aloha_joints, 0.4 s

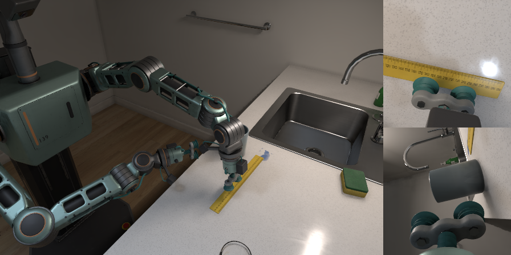R joints 63 6 103 90 -4 24 150, 596 218 74, 57 82 1, 0 1 -100, 40. L joints 115 -6 -6 44 -16 -60 14, 761 176 44, 18 -2 -98, -8 -100 0, 40. Torso joints 601. Camera 976 -373 672, -46 67 -58, 83 56 0
[2.004, -0.113, -0.097, 0.764, -0.280, -1.045, 0.250, 1.00, 1.098, 0.113, 1.794, 1.570, -0.074, 0.413, 2.621, 1.00, 0.601]

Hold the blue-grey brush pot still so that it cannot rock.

[1.992, -0.113, -0.097, 0.762, -0.274, -1.048, 0.253, 1.00, 1.098, 0.113, 1.794, 1.569, -0.074, 0.413, 2.621, 1.00, 0.601]
